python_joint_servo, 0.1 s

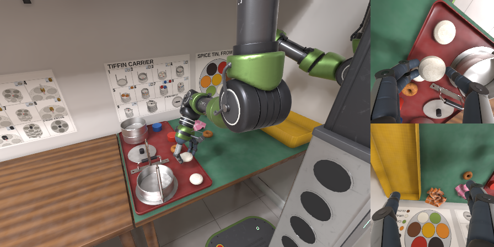R joints -17 -11 123 -44 -104 -93, 417 -202 303, 18 0 -98, -17 99 -3, 126, tips 0 -75 146, 12 74 147, -12 74 147. L joints -7 -18 93 -33 -99 -55, 293 254 86, 0 -1 -100, -45 89 -1, 48, tips 0 33 145, 12 -33 146, -12 -32 146. Torso joints 837. Base. Camera -228 466 570, 80 -33 -50, -40 -92 -4
right.servo_j([-0.302, -0.187, 2.153, -0.774, -1.815, -1.631])
right.gripper.move(0.126)
right.move_thumb(0.000, -0.075, 0.146)
right.move_index(0.012, 0.074, 0.147)
right.move_middle(-0.012, 0.074, 0.147)
left.servo_j([-0.114, -0.306, 1.627, -0.568, -1.722, -0.963])
left.gripper.move(0.048)
left.move_thumb(0.000, 0.033, 0.145)
left.move_index(0.012, -0.033, 0.146)
left.move_middle(-0.012, -0.032, 0.146)
torso.move(0.837)
base.move(0.000, 0.000, 0.000)

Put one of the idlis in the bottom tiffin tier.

left.servo_j([-0.032, -0.354, 1.705, -0.655, -1.602, -1.173])
left.gripper.move(0.034)
left.move_thumb(0.000, 0.029, 0.144)
left.move_index(0.012, -0.029, 0.146)
left.move_middle(-0.012, -0.030, 0.146)
